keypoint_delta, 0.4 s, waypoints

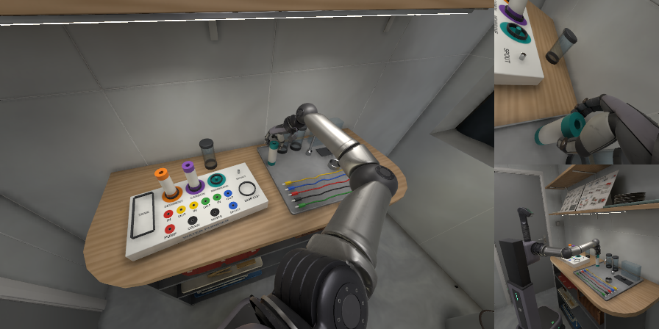R 117 450 569, 0 100 -1, -80 0 60, 39, tips 13 13 105, 20 65 105, 5 64 106, -8 34 56. Base. Head -43 45. Camera 1411, 0 70 71, 100 0 0

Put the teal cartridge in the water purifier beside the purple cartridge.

R500500500493500505507500495t500501500i500491500m500498500r500500500 B500501500 E505497
